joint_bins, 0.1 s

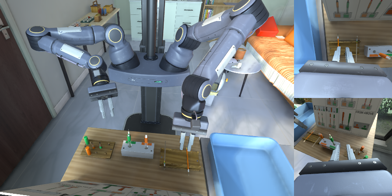R joints 56 68 66 131 28 -48 77, 498 -121 928, 76 35 -55, 42 -91 0, 22. L joints 19 52 31 90 114 -46 39, 582 181 882, 27 -3 -96, -11 -99 0, 15. Torso joints 541. Base. Camera 968 84 1401, -78 -8 -62, -11 99 0

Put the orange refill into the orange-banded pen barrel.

128 128 128 128 128 128 128 51 126 138 128 108 138 110 118 36 128 128 128 128
